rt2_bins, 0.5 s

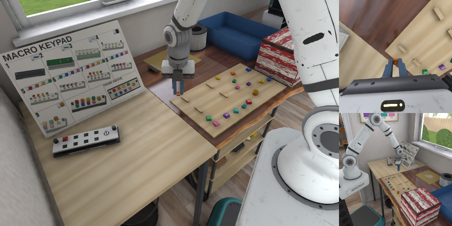R 500 -197 72, 0 -1 -100, -91 -42 0, 15. Base. Camera 202 366 577, 37 -61 -70, -87 -49 -4

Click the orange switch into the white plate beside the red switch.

0 181 207 129 129 127 150 254 128 128 128
